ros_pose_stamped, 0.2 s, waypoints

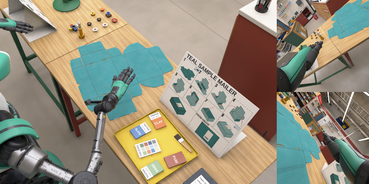R 620 -153 929, 61 8 -79, 62 57 54, 28, tips 56 104 74, 26 141 101, 4 153 102, -18 145 97, -39 121 88. L 334 430 1008, 0 0 -100, -100 0 0, 28, tips 55 -104 75, 27 -140 101, 5 -153 102, -18 -145 97, -40 -121 88. Base. Camera 126 -884 2048, 38 48 -79, 79 -61 0
right_pose: {position: {x: 0.6198, y: -0.1530, z: 0.9295}, orientation: {x: 0.426, y: 0.844, z: 0.182, w: 0.271}}
right_gripper: {position: 0.0281}
right_thumb: {thumb_x: 0.0556, thumb_y: 0.1039, thumb_z: 0.0744}
right_index: {index_x: 0.0263, index_y: 0.1406, index_z: 0.1007}
right_middle: {middle_x: 0.0045, middle_y: 0.1535, middle_z: 0.1020}
right_ring: {ring_x: -0.0179, ring_y: 0.1451, ring_z: 0.0971}
right_little: {little_x: -0.0394, little_y: 0.1207, little_z: 0.0882}
left_pose: {position: {x: 0.3337, y: 0.4297, z: 1.0083}, orientation: {x: 0.707, y: -0.707, z: 0.000, w: 0.001}}
left_gripper: {position: 0.0276}
left_thumb: {thumb_x: 0.0553, thumb_y: -0.1040, thumb_z: 0.0746}
left_index: {index_x: 0.0267, index_y: -0.1401, index_z: 0.1012}
left_middle: {middle_x: 0.0046, middle_y: -0.1532, middle_z: 0.1019}
left_ring: {ring_x: -0.0179, ring_y: -0.1451, ring_z: 0.0974}
left_little: {little_x: -0.0395, little_y: -0.1206, little_z: 0.0882}
base: {forward: 0.0000, left: 0.0000, turn_left: 0.000}

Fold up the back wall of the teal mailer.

right_pose: {position: {x: 0.5976, y: -0.1691, z: 0.8933}, orientation: {x: 0.505, y: 0.833, z: 0.159, w: 0.160}}
right_gripper: {position: 0.0282}
right_thumb: {thumb_x: 0.0551, thumb_y: 0.1037, thumb_z: 0.0744}
right_index: {index_x: 0.0271, index_y: 0.1435, index_z: 0.0969}
right_middle: {middle_x: 0.0040, middle_y: 0.1531, middle_z: 0.1015}
right_ring: {ring_x: -0.0181, ring_y: 0.1450, ring_z: 0.0970}
right_little: {little_x: -0.0392, little_y: 0.1223, little_z: 0.0858}
left_pose: {position: {x: 0.3338, y: 0.4299, z: 1.0082}, orientation: {x: 0.707, y: -0.707, z: 0.000, w: 0.000}}
left_gripper: {position: 0.0279}
left_thumb: {thumb_x: 0.0551, thumb_y: -0.1044, thumb_z: 0.0746}
left_index: {index_x: 0.0266, index_y: -0.1424, index_z: 0.0974}
left_middle: {middle_x: 0.0048, middle_y: -0.1529, middle_z: 0.1015}
left_ring: {ring_x: -0.0171, ring_y: -0.1445, ring_z: 0.0981}
left_little: {little_x: -0.0402, little_y: -0.1224, little_z: 0.0858}
base: {forward: 0.0000, left: 0.0002, turn_left: 0.000}
